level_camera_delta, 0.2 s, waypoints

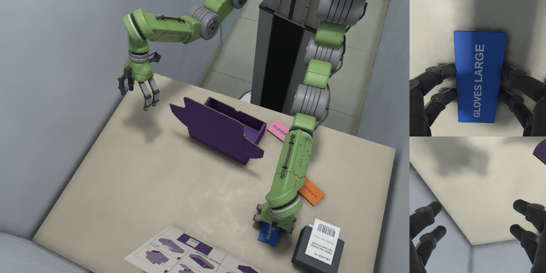R -285 852 602, -22 93 -29, 78 0 -62, 90, tips 18 -53 147, 18 53 147, -18 52 147, -18 -53 147. L 148 1066 229, 0 100 0, 93 0 -36, 52, tips 19 35 146, 18 -33 146, -18 -34 146, -18 34 146. Base. Camera 1080, -6 88 46, 100 7 0

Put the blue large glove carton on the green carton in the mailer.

R500499499500500500499t500500500i500500500m500501500r500500500 L500440500500502500485t500490498i500516497m500516497r500483497 B500500500
